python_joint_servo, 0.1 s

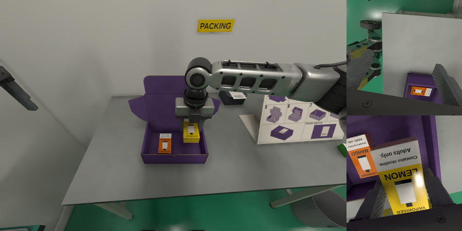R joints 88 27 -92 103 88 -88 77, 409 -62 154, 0 0 -100, -1 -100 0, 52. L joints 116 84 -86 125 -69 112 -50, 295 341 315, 1 -1 -100, 100 -9 1, 88. Torso joints 430. Base. Head 0 45. Camera 121 0 505, 71 0 -71, 0 -100 0
right.servo_j([1.534, 0.463, -1.597, 1.803, 1.533, -1.538, 1.348])
right.gripper.move(0.052)
left.servo_j([2.029, 1.466, -1.504, 2.184, -1.213, 1.954, -0.869])
left.gripper.move(0.088)
torso.move(0.430)
base.move(0.000, 0.000, 0.000)
head.move(0.001, 0.784)

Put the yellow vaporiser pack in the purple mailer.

right.servo_j([1.481, 0.390, -1.624, 1.686, 1.477, -1.490, 1.307])
right.gripper.move(0.046)
left.servo_j([2.029, 1.466, -1.503, 2.183, -1.212, 1.955, -0.869])
